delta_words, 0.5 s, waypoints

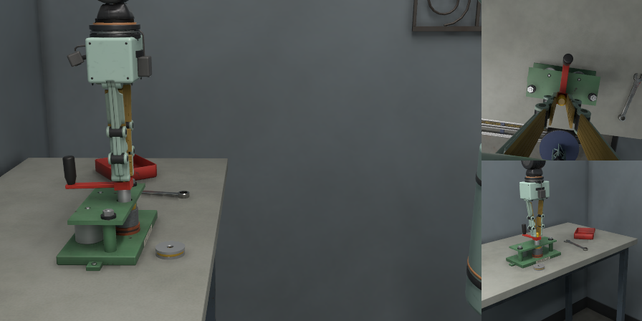R -224 293 1105, 0 100 0, 2 0 100, 24. Base. Camera 440, 0 25 97, 100 0 0

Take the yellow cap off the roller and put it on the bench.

R up 14 tipaway 0 close 12 B500500500
